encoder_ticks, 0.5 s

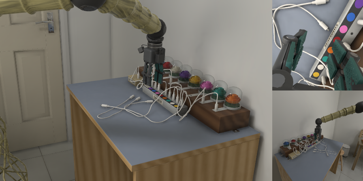R joints 100 27 62 84 -76 -66 -60, 846 -92 124, -1 4 -100, 93 37 0, 51. Torso joints 715. Base. Camera 457 -1414 591, 22 91 -35, 97 -23 1
3187,2357,2749,3000,1189,1293,1360,51,715,0,0,2048

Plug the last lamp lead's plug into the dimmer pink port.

3231,2306,2684,3127,934,1357,1078,51,717,0,0,2048
